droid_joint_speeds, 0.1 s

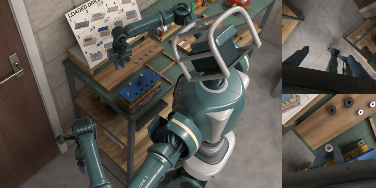R joints 96 25 -104 84 -84 80 -93, 518 -109 121, 1 -1 -100, -49 -87 0, 23. L joints 132 95 -122 129 -86 100 -121, 303 382 186, 0 0 -100, 39 -92 0, 110. Torso joints 439. Base. Camera -129 747 1286, 31 -52 -79, -83 -56 4

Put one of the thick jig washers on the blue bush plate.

[0.17, -0.01, 0.13, 0.28, 0.13, 0.15, 0.28, 0.87, 0.00, 0.00, 0.00, 0.00, 0.00, 0.00, 0.00, 0.00, 0.000, 0.000, 0.000, 0.00]
